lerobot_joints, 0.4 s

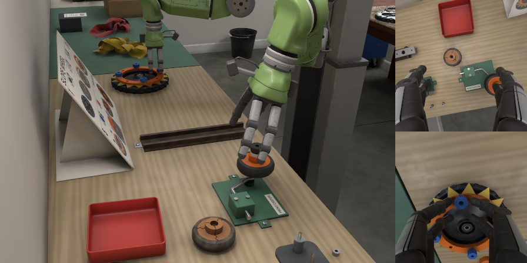R joints 20 -18 39 74 140 118 40, 410 -315 873, -1 0 -100, 16 99 0, 32, tips 19 -24 147, 18 24 147, -18 23 146, -18 -23 146. L joints 54 12 11 101 138 147 149, 399 527 1030, 32 -1 -95, -26 -96 -8, 126, tips 18 74 147, 18 -74 147, -18 -74 147, -18 74 147. Torso joints 847. Base. Camera 706 1192 1438, -26 -84 -48, -96 29 1
{"right_j1.pos": 19.9, "right_j2.pos": -17.9, "right_j3.pos": 39.5, "right_j4.pos": 74.2, "right_j5.pos": 140.2, "right_j6.pos": 118.2, "right_j7.pos": 39.6, "right_grip.pos": 25, "right_thumb_x.pos": 18.7, "right_thumb_y.pos": -23.7, "right_thumb_z.pos": 147.1, "right_index_x.pos": 18.4, "right_index_y.pos": 24.2, "right_index_z.pos": 147.1, "right_middle_x.pos": -18.4, "right_middle_y.pos": 23.2, "right_middle_z.pos": 146.2, "right_ring_x.pos": -18.4, "right_ring_y.pos": -23.0, "right_ring_z.pos": 146.1, "left_j1.pos": 54.5, "left_j2.pos": 11.7, "left_j3.pos": 11.3, "left_j4.pos": 100.9, "left_j5.pos": 137.6, "left_j6.pos": 146.8, "left_j7.pos": 148.7, "left_grip.pos": 100, "left_thumb_x.pos": 18.4, "left_thumb_y.pos": 74.0, "left_thumb_z.pos": 146.6, "left_index_x.pos": 18.4, "left_index_y.pos": -74.1, "left_index_z.pos": 146.5, "left_middle_x.pos": -18.4, "left_middle_y.pos": -74.1, "left_middle_z.pos": 146.5, "left_ring_x.pos": -18.4, "left_ring_y.pos": 74.1, "left_ring_z.pos": 146.5, "t1.pos": 847.5, "forward.pos": 0.0, "left.pos": 0.0, "turn_left.pos": 0.0}

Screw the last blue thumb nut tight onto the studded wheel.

{"right_j1.pos": 18.0, "right_j2.pos": -21.7, "right_j3.pos": 44.0, "right_j4.pos": 72.5, "right_j5.pos": 141.3, "right_j6.pos": 116.5, "right_j7.pos": -4.9, "right_grip.pos": 25, "right_thumb_x.pos": 18.8, "right_thumb_y.pos": -23.6, "right_thumb_z.pos": 147.0, "right_index_x.pos": 18.4, "right_index_y.pos": 23.9, "right_index_z.pos": 147.1, "right_middle_x.pos": -18.4, "right_middle_y.pos": 23.1, "right_middle_z.pos": 146.2, "right_ring_x.pos": -18.4, "right_ring_y.pos": -22.7, "right_ring_z.pos": 146.0, "left_j1.pos": 54.5, "left_j2.pos": 11.7, "left_j3.pos": 11.3, "left_j4.pos": 100.9, "left_j5.pos": 137.6, "left_j6.pos": 146.8, "left_j7.pos": 148.6, "left_grip.pos": 100, "left_thumb_x.pos": 18.4, "left_thumb_y.pos": 74.0, "left_thumb_z.pos": 146.6, "left_index_x.pos": 18.4, "left_index_y.pos": -74.1, "left_index_z.pos": 146.5, "left_middle_x.pos": -18.4, "left_middle_y.pos": -74.1, "left_middle_z.pos": 146.5, "left_ring_x.pos": -18.4, "left_ring_y.pos": 74.1, "left_ring_z.pos": 146.5, "t1.pos": 847.5, "forward.pos": -0.2, "left.pos": -0.1, "turn_left.pos": 0.0}
